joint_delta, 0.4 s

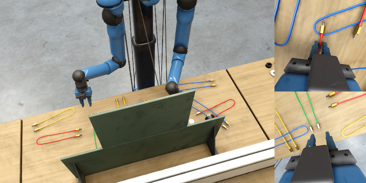R joints 59 -4 122 12 -107 -45, 295 -491 133, 26 -5 -96, -18 -98 0, 37. L joints -29 0 96 -18 -107 122, 382 120 21, -3 36 -93, 99 10 0, 17. Torso joints 833. Base. Camera 1215 -311 1473, -56 10 -82, 24 97 -6

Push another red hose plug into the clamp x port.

L500499493502507504483 B500500500
